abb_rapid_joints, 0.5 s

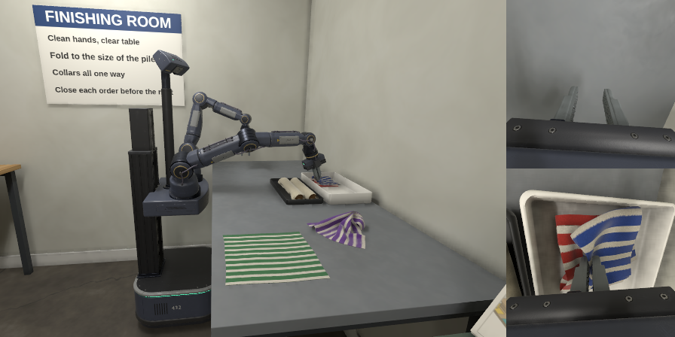R joints 3 65 25 31 -44 68 -87, 755 -198 40, 36 4 -93, 92 12 36, 5. L joints -11 13 -2 102 -20 69 -73, 416 214 101, 0 -1 -100, -100 0 0, 36. Torso joints 369. Base. Camera 206 -1507 401, 15 96 -22, 99 -15 1
T_ROB_R: MoveAbsJ [2.9,64.8,25.3,31.5,-44.1,68.5,-86.7], vmax, fine, tool0;
T_ROB_R: g_MoveTo 5.1;
T_ROB_L: MoveAbsJ [-10.9,12.8,-1.9,102.1,-20.4,69.3,-73.0], vmax, fine, tool0;
T_ROB_L: g_MoveTo 36.2;
Set_torso [368.8];
Set_base [0.0,0.0,0.0];

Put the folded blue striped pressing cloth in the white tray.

T_ROB_R: MoveAbsJ [2.1,68.1,26.3,24.0,-43.2,73.0,-92.4], vmax, fine, tool0;
T_ROB_R: g_MoveTo 6.2;
Set_base [0.0,-0.1,0.0];
